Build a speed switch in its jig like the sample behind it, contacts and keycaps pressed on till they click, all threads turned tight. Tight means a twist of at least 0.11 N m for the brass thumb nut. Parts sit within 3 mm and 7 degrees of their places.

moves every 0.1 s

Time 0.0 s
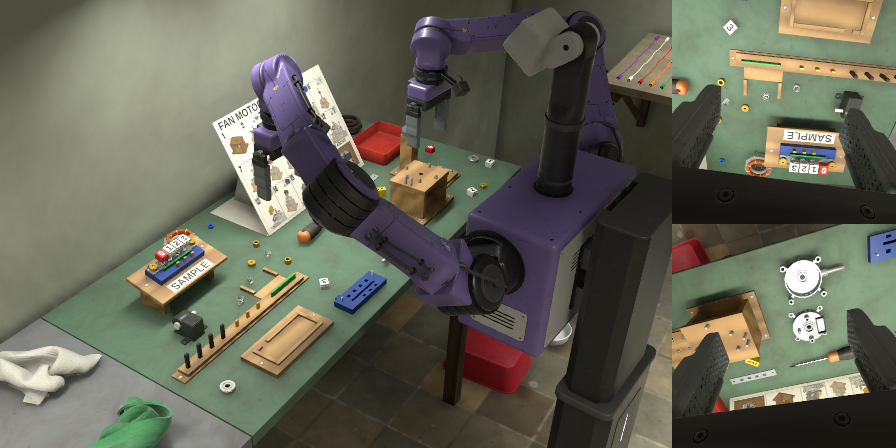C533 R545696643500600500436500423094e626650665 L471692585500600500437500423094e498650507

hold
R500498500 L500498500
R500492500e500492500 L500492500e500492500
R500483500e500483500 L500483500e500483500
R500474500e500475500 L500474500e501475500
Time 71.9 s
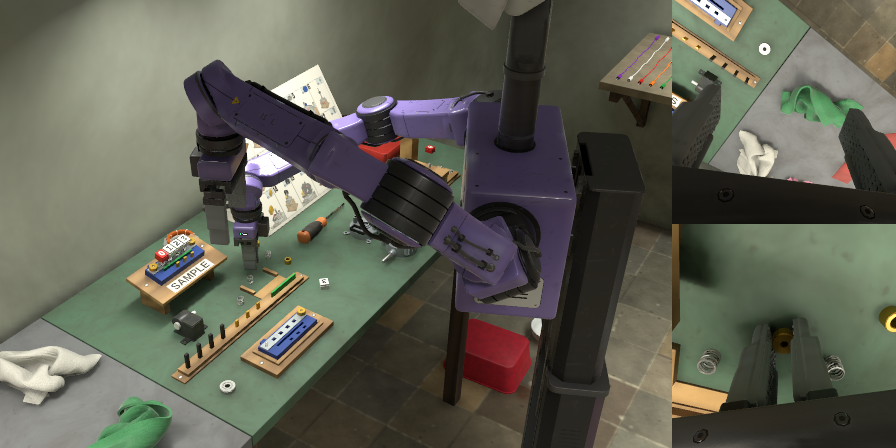C533 R447768625500600500509500600017e521694660 L454667516500600500484500401094e518624462

R501471496500497501500
R502459490500493500500
R505454476500483500500
R508456460500473500500e490480494
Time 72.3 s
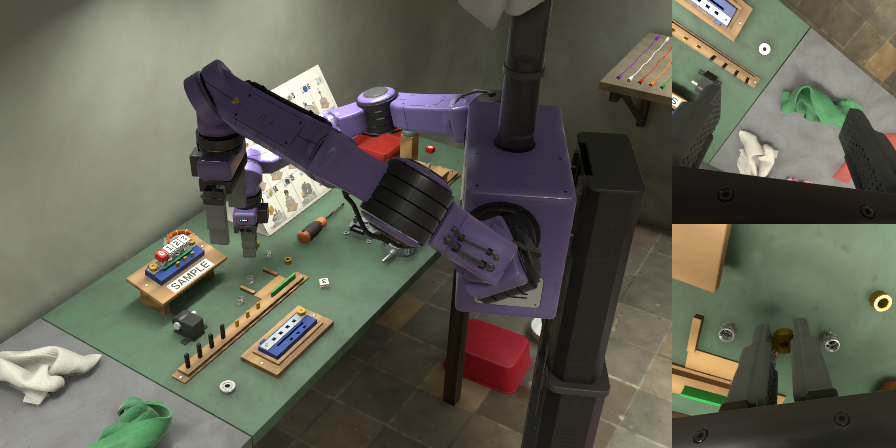C533 R447758624500600500504500600017e520688662 L454667516500600500484500401094e518624462

R511466443500462500500e487486486
R512475433500454500500
R513486427500450499500
R514492425500449499500
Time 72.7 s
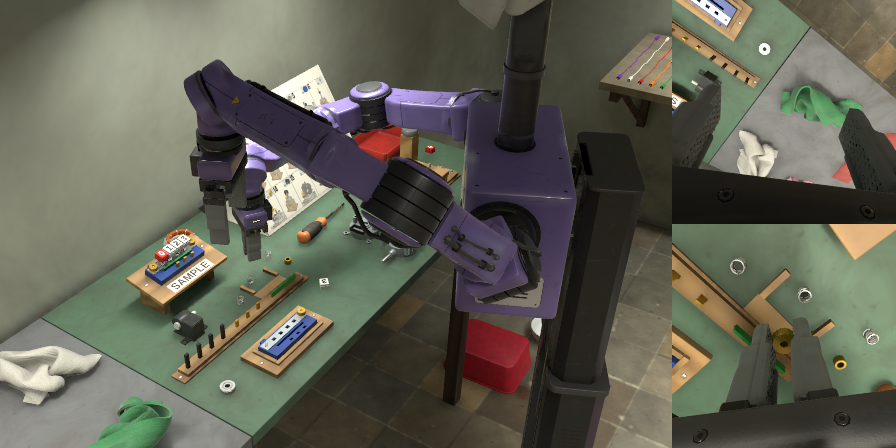C533 R451747605499600500461499592017e515684656 L454667516500600500484500401094e518624462

R514497425500449500500
R514499425499449500500
R514500426499448500500
R514500426499449500500
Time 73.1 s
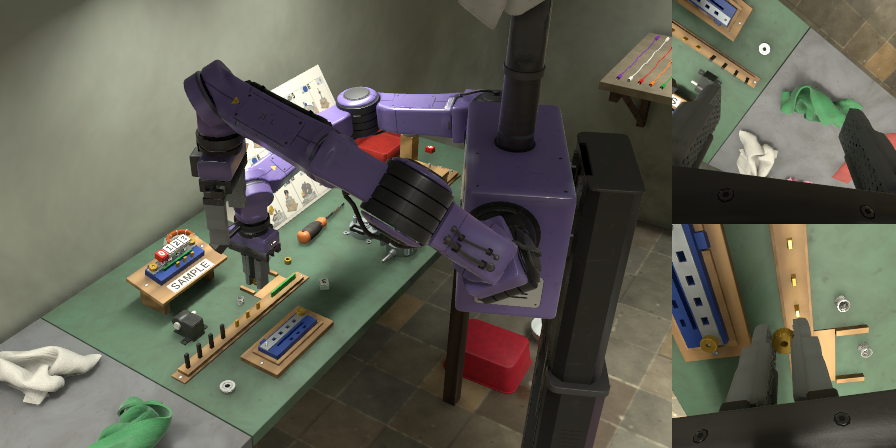C533 R456746576500600500411500546017e508681641 L454667516500600500484500401094e518624462

R513503430500452500500
R512507437500457500500
R509517452499467501500
R506526467499477501500
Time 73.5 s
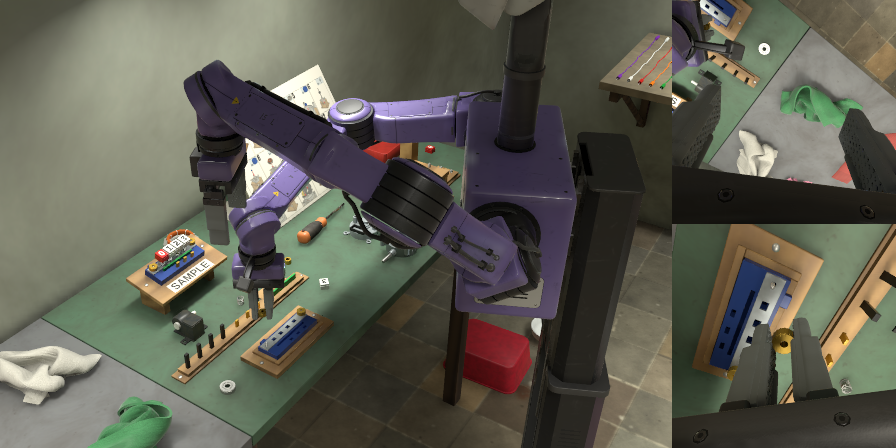C533 R460748554500600501400500496017e504680624 L454667516500600500484500401094e518624462

R504528483499487500500
R502524493
R500514498
R500507500
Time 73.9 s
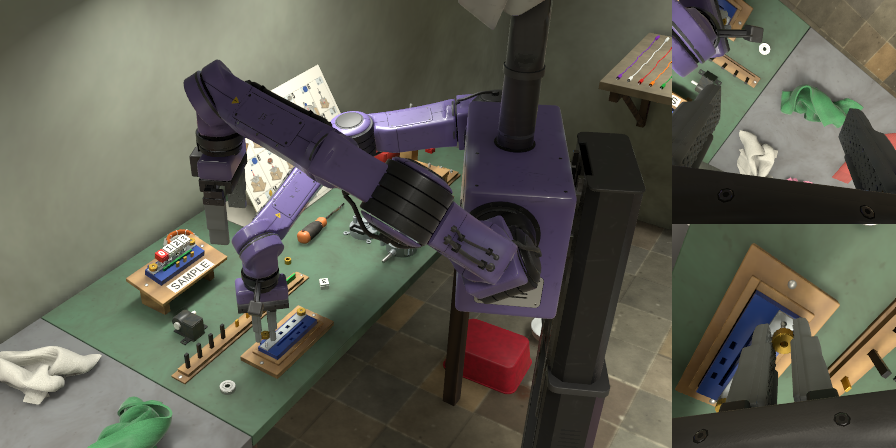C533 R461756550500600500401500484017e505685619 L454667516500600500484500401094e518624462

hold
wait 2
R500500500
R501501499
R501503499
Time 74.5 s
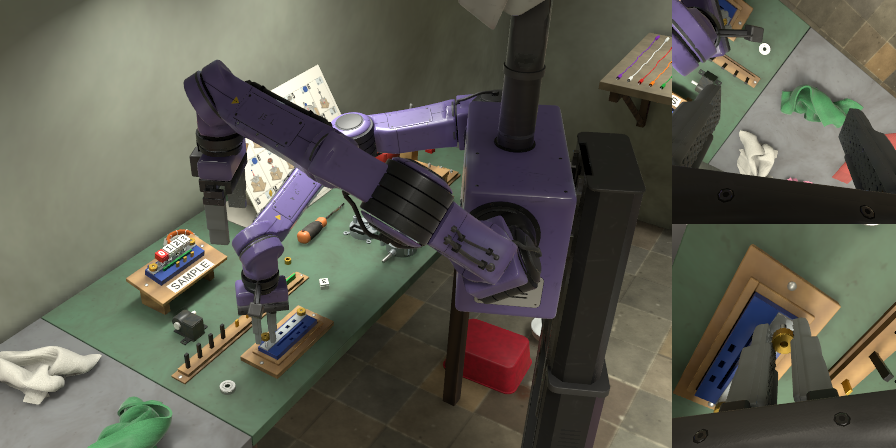C533 R461757550500600500401500485017e505685619 L454667516500600500484500401094e518624462

R501504500
R500506500
R500506500
hold
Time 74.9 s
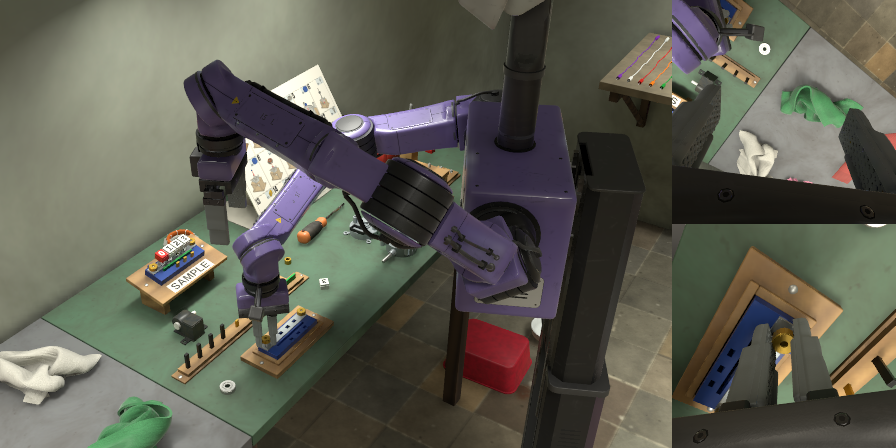C533 R461759549500600500401500484017e505686619 L454667516500600500484500401094e518624462

hold
hold
hold
R500502501
R500504501
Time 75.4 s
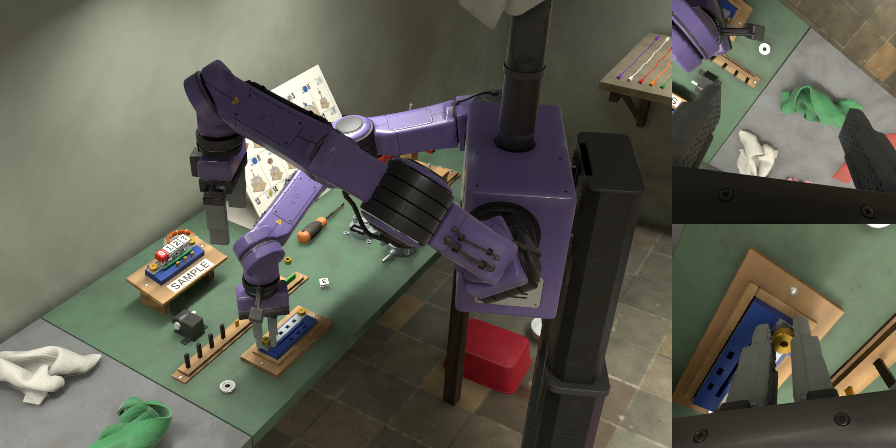C533 R461760549500600500401500484017e505686619 L454667516500600500484500401094e518624462

hold
R500502500
hold
hold
R500501500500522500500e501509500
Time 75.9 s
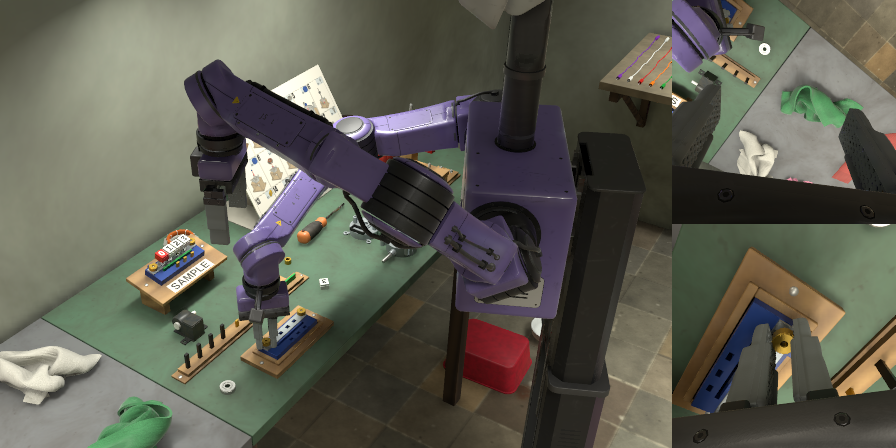C533 R461760550500600500401500485017e505687619 L455667516500600500484500401094e518624462

R500501500500545500500
R500501500500563500500
R500501500500568500500
R500501500500570500500
